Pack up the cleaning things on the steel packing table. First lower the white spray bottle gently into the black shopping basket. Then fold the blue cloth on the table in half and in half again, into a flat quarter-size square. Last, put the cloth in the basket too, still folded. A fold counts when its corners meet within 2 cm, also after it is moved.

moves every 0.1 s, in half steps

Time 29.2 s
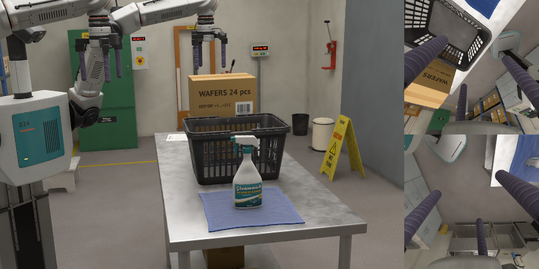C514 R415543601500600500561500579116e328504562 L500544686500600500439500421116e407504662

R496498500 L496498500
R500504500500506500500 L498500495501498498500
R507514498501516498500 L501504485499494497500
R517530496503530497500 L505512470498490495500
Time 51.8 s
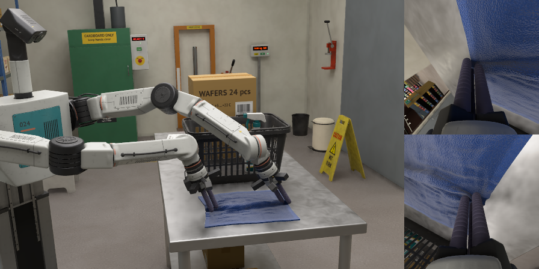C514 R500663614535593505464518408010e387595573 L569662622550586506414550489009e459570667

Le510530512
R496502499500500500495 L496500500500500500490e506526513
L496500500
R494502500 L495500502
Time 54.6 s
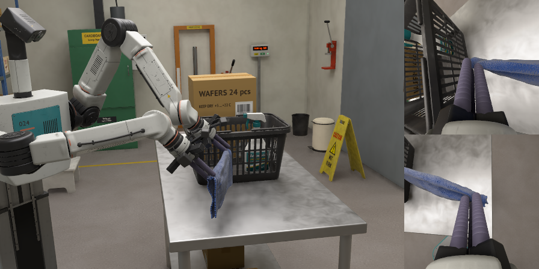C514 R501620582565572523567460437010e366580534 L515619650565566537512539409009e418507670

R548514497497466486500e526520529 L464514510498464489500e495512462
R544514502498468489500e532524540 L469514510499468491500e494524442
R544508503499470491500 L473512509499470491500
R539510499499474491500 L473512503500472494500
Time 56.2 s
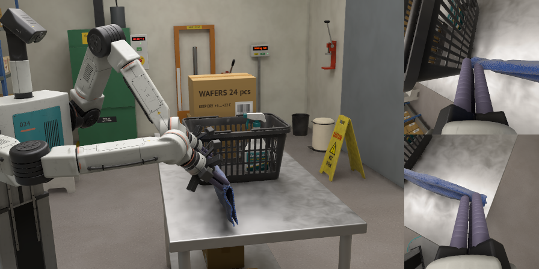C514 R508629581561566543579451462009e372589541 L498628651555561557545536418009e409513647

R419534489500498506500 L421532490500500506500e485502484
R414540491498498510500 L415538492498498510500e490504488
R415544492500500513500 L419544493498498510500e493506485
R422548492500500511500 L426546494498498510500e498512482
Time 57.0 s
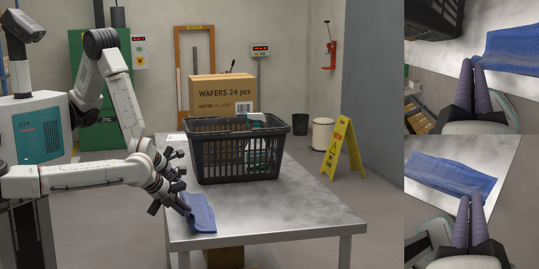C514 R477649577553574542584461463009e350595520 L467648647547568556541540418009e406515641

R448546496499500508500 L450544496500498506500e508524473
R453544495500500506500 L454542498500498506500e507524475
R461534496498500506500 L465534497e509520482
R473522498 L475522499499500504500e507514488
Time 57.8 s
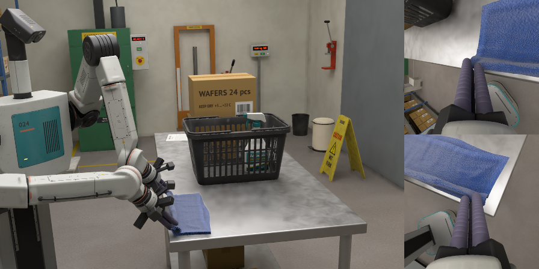C514 R467659576549576542586465463009e343598516 L458657646543571556539541418009e407520635

R496496500500500500512 L497498503500500500512
R492496499500500500526 L493496502500500500526
R487494500 L489494500
R484490498 L486492497
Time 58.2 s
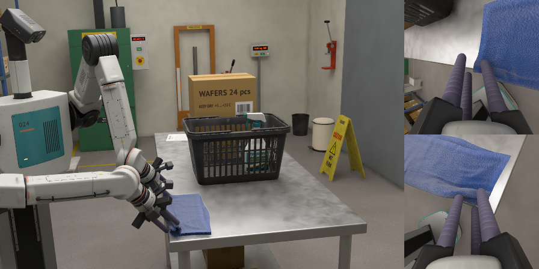C514 R465658575549576542586465463036e342598515 L456657646543571556539541418035e406519635

R476478491 L477482487
R468466484 L470470478e497484518
R460456476 L462458469e506480530
R459452474 L460454464e493478523
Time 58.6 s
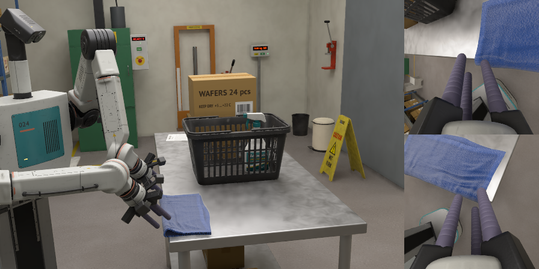C514 R458651570550576542586464463036e335595511 L449650640543571556539541418035e404515639

R463458478 L467464468e484486509
R473470486 L476474478e486492503
R487486495 L489486489e496498500
R496496500 Le503502499
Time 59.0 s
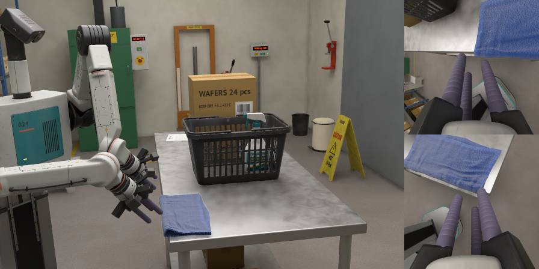C514 R453645567549576542586465463036e329591509 L445645635543571556539541418035e400512641

hold
hold
hold
L497498503
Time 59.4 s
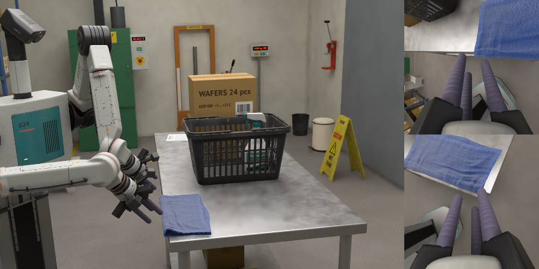C514 R453645567549576542586465463036e329591509 L445645635543571556539541418035e400512641

R500498504 L499500504
L500500506
hold
hold
hold
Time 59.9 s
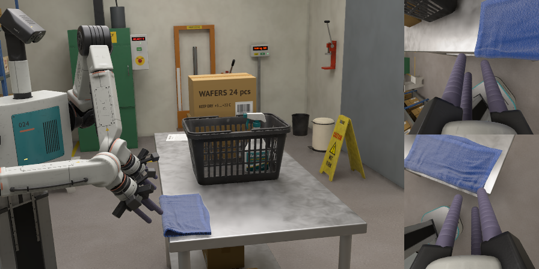C514 R453645568549576542586465463036e329591509 L445645636543571556539541418035e400512641

R501498513496498500500 L507500503500508504503
R503500527494498500504 L516502504501518509504
R506502547490496498500 L528504506501528513500e541496534
R508502565485494499505 L540504506501540520503e559494554
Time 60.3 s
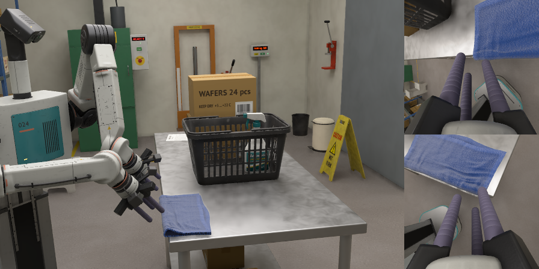C514 R454646573549578540587463467040e333590510 L449646636545573551526544414039e405511646

R511502574484494498500 L547508507500546523500e567494568
R512504577482494497503 L547508507500548523500e569500579
R510504576482492497500 L545508504502550524500e572506589
R509504574482492497500 L545506504502550524504e571512597
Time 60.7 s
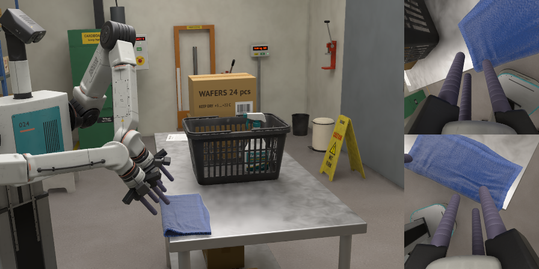C514 R456647587548581533587458475044e344585515 L458648637547580537490546412042e419511663

R509504574482494497500 L544506503502550524500e570520603
R511502574482494497504 L544506503502550524503
R509502574484492498500 L543506505502550524500
R508502571484492496503 L541504505500548523500
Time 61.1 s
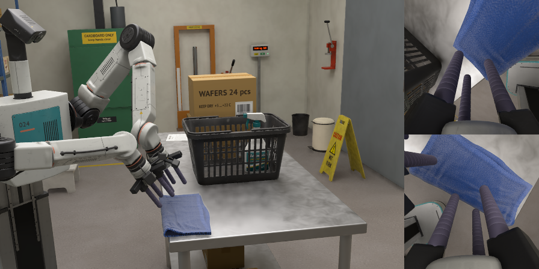C514 R459648605548585523588454488048e357579525 L469650638540590519445540427049e433516687

R506504569484494496500 L537504503501546522500e547548597
R506502564484494498500 L535504503501544522504e543554586
R507502562485494499500 L533504502502544522500e538556576
R502502575482490496500 L537500499505542521500e533556555
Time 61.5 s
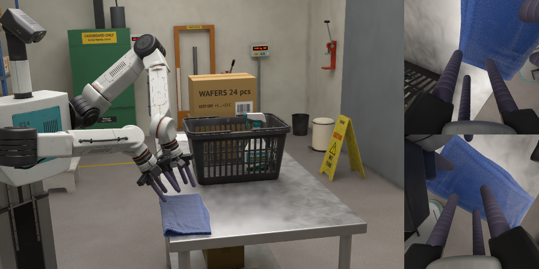C514 R463649618547587517588454492051e367576535 L477652639530595503417528452053e441528711

R497504582476486491504 L539498499511538523500e531552526
R494506592468480488500 L542496501517536528500e532544495
R493506587462478488500 L552494504528532523500e533522452
R505500544467488492500 L526502512526522521503e527508446
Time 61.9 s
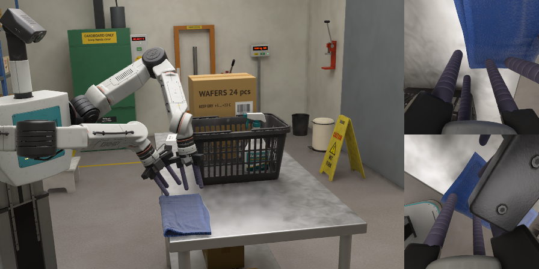C514 R463650633548587514588452501055e376573549 L485652639518598493404517479053e446541723

R503498520 L511502506515514512500e516508470
R497496507493498497500 Le509504482
R495496502
hold
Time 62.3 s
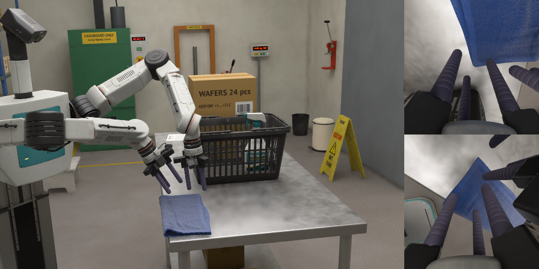C514 R464650637550587506586450509055e379570555 L488653640511599500401511489056e448542720

R497498501498500499500 L497496501
R498498499
L498498499
hold
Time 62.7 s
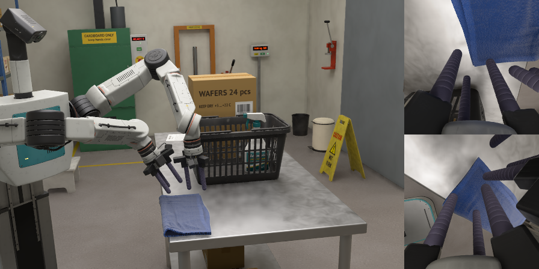C514 R464650638550587505586450510055e379569555 L488653640511599501401511489056e448542720

hold
hold
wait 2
R497498497 L497496497
hold
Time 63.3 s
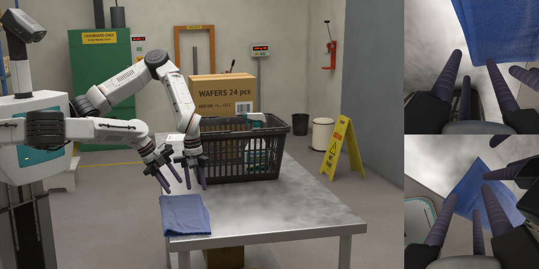C514 R464650637550587505586450510055e379569555 L488652640511599501401511488056e448541719

hold
hold
R498508499 L498508499500502500500
R499518497500502500500 L499518497
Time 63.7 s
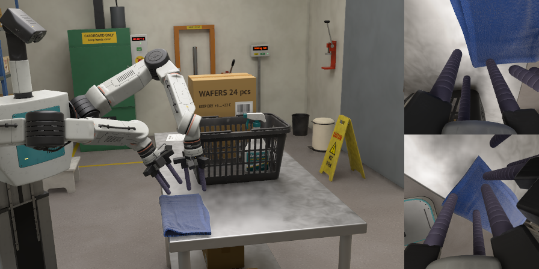C514 R464652637550587505586450510055e379570555 L488654640510599501401510489056e448542719

R499528497 L500528494500502500500
R498534495500504500500 L500532494500504500500
R497532497 L500530496
R498524499 L499524497
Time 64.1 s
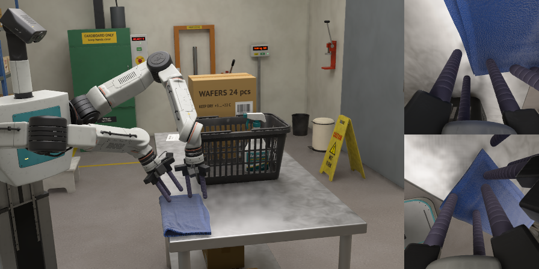C514 R464659636550587504586450508055e380574555 L489661639510599501401510491056e450544715

R497514501 L496516499
R496510500500500500483 L496508500501500498482e507514498
R494506500 L494504500e506514500
R492504499500500500472 L493504502500500500472e503506497
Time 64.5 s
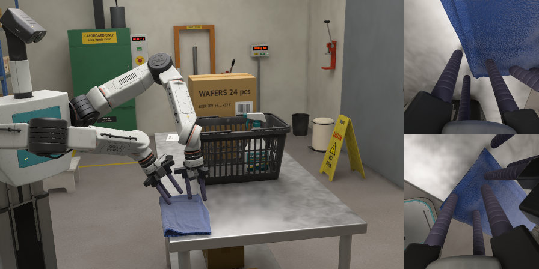C514 R464661636550587504586450508048e380575556 L488663638511599501401511491045e451546715

R492504499 L493502502
R493504497500500500481 L493502502500500500484
R492502499 L491502501
R492502499500500500491 L491502501500500500491
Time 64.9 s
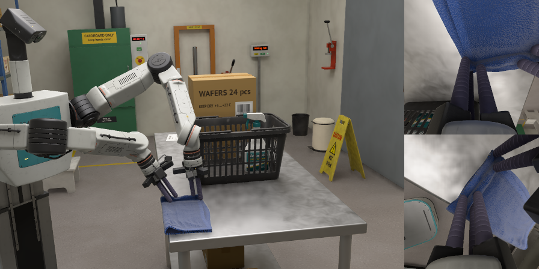C514 R463662636550587504586450508013e380575555 L487663638510599501401510491013e451545715

R492502499 L491502501
R492502499500500500495 L491502501501500498494
R492502499500500500495 L494502500501500498494
R492502499500500500495 L496500500500500500495
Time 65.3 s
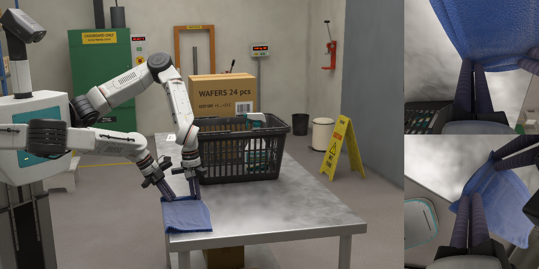C514 R462662636551586504586449508010e380575555 L486663638511599501401511491010e451545715

R494496498 L496496500500500500495
R495488496 L499488497500500500495
R495472492501500503500 L501474492502500501500
R497460486504500501500 L501460485504500500500
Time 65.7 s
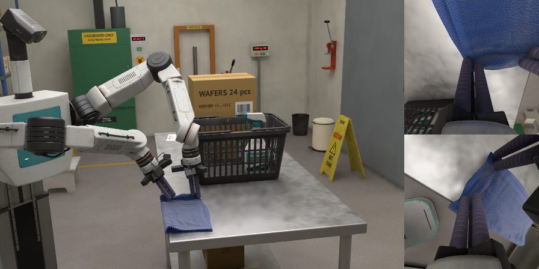C514 R462660635550586505586450507010e379574553 L486661638510599501401510491010e450544715

R496452475506500500500 L503450475507500498500
R495450466510500502500 L504448467511500500500
R496450458514500503500 L504448461515500501500e500478438
R498454454516500502500 L506450455515500501500
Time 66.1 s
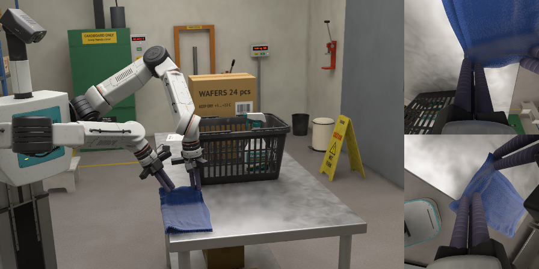C514 R462648627549586512586450503010e373571545 L487649630509599509401510492010e449538705

R499458452518500503500 L507456452517500500500
R500462449518500503500e459524444 L506460449522500499500
R499468446520500503500 L504464448522500499500
R497472450521500501500 L505470453519500501500
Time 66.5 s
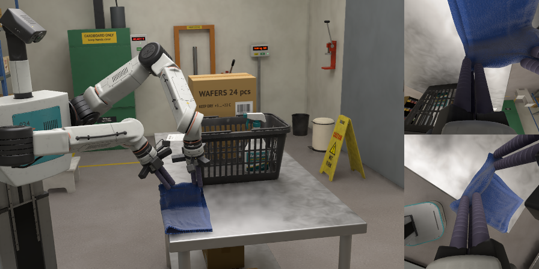C514 R463640616548584524587451496010e365574533 L488641619508597524401510493010e448533686

R497478463515500501500 L503476463515500499500
R496486477510500502500 L502482477509502499500
R497492490 L503490493504502500500
R496498499 L502496501503500499500
